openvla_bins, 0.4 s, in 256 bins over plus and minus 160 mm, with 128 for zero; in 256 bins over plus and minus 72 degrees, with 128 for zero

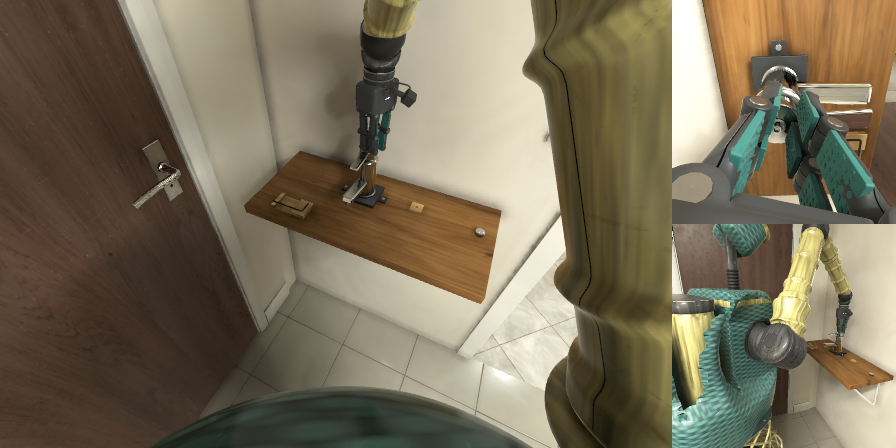R 89 -196 745, 1 69 73, -71 51 -48, 16. Base. Head -4 47. Camera 586, 0 -68 -73

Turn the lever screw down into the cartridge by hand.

132 121 134 128 70 67 37 128 128 128 128 128
